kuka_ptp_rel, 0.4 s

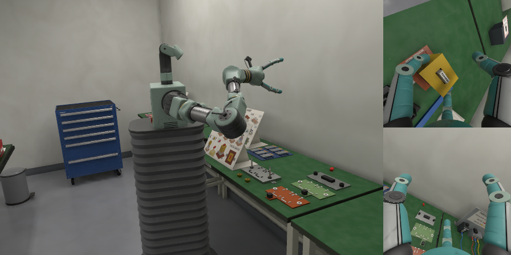R joints 72 66 -35 140 -154 78 -59, 505 -241 1387, 94 32 -7, 33 -94 3, 142, tips 0 -82 147, 71 41 147, -71 41 147. L joints 23 79 -45 66 69 -83 -52, 291 826 913, -16 63 -76, -19 73 65, 89, tips 0 62 147, 42 -23 151, -42 -23 152. Torso joints 456. Base. Camera -79 -1543 1504, 14 96 -24, 99 -15 -6

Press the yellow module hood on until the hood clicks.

R: PTP_REL {A1 -0.19, A2 0.21, A3 0.17, A4 0.01, A5 0.17, A6 -0.26, A7 0.07}
L: PTP_REL {A1 -0.02, A2 1.30, A3 0.18, A4 1.98, A5 1.11, A6 -1.36, A7 0.97}
L: GRIP(75.0)
L: SET_middle({middle_x 0.6, middle_y 0.1, middle_z -0.9})
